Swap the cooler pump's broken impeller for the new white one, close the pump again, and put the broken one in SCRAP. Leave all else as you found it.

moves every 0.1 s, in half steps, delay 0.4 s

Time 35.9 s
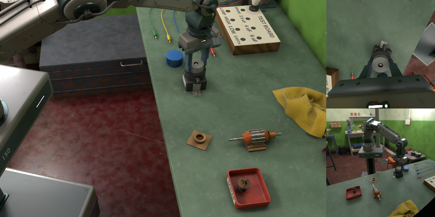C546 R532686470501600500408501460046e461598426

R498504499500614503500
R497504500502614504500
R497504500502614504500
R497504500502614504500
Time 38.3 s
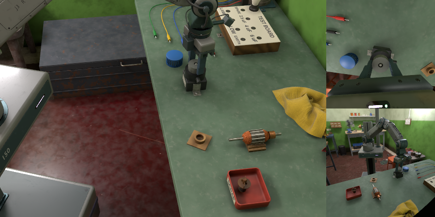C546 R532686470501600500537499407046e450596459

hold
R500502500
hold
R499496502
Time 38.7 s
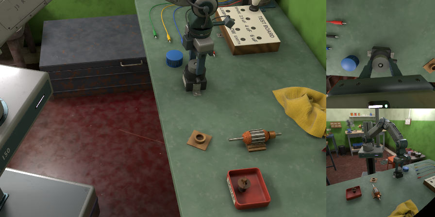C546 R532686470500600500532500405047e450597459

R499476502500498500500
R495454509500492500510
R477454541500472500500
R459468578500450500500
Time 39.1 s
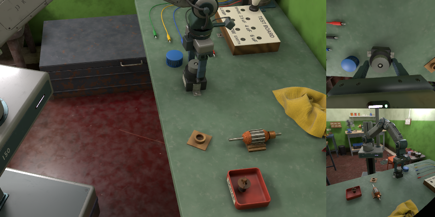C546 R532687470500600500530500405068e450597459

R445486600500438500500
R445502600500434500500
R455538583500436500500
R466568561500442500500
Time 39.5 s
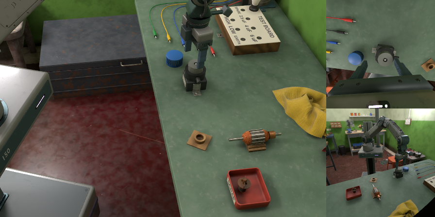C546 R529679476500600500543500410078e447593460

R481572531500462500500
R492554512501482498500
R499530502
R500510500
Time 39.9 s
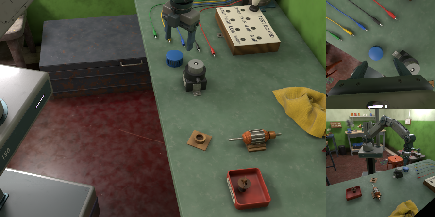C546 R518683496500600500580500440078e442592466

hold
hold
R501528498
R501554498
